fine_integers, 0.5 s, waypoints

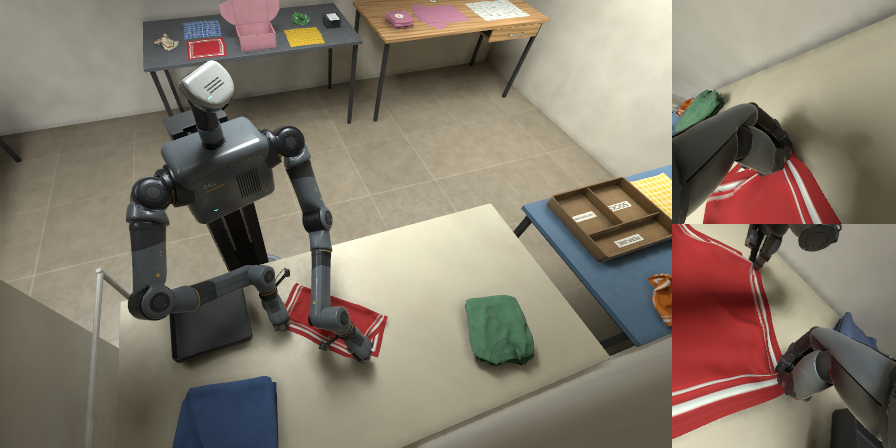R 418 -40 16, 0 -1 -100, 99 -15 0, 0, tips 17 46 119, 25 58 124, 6 56 124, -13 54 121. L 680 113 16, 1 0 -100, -89 -45 0, 0, tips 19 -47 119, 25 -59 125, 6 -52 122, -14 -43 56. Base. Camera 869 -169 1252, -46 36 -81, 57 82 4
41764,-4043,1584,23752,20514,-81,0,1706,4646,11940,2455,5847,12388,560,5638,12359,-1318,5386,12111,67961,11345,1625,-26728,16492,-101,0,1861,-4749,11933,2455,-5876,12468,560,-5212,12217,-1358,-4300,5625,0,0,0

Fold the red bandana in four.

41710,-3873,2469,23789,20517,-179,0,2204,7367,10364,2256,3652,11486,560,4687,11941,-1318,5285,12111,67795,11753,2417,-26775,16503,13,0,2260,-7441,10340,2253,-3611,11500,560,-3787,11428,-1338,-4310,5628,19,0,0
